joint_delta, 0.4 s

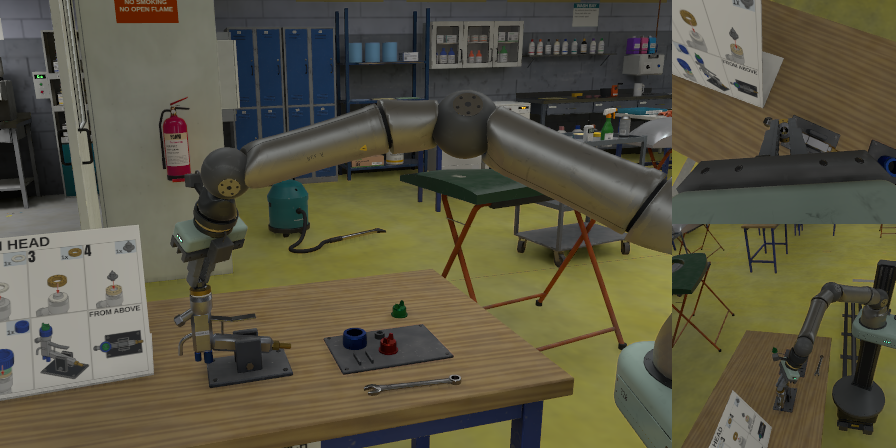R joints 35 63 51 59 107 -59 63, 781 -224 1037, 36 -35 -86, -69 -72 0, 12. Torso joints 591. Base. Camera 490 720 1383, 5 -96 -26, -100 -5 -2

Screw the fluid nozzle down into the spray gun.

R379561433296520327692498
